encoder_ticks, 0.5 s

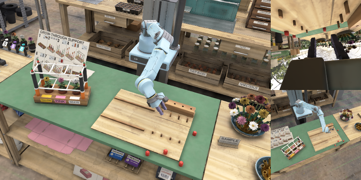R joints -34 71 -38 61 62 80 50, 707 325 111, 5 63 -78, -99 10 2, 37. Torso joints 572. Base. Camera 1703 525 1064, -73 -27 -63, -39 92 5
1661,2851,1611,2737,2751,2964,2617,37,572,0,0,2048

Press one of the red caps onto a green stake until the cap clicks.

1538,2875,1624,2816,3090,2698,2738,37,572,0,0,2048
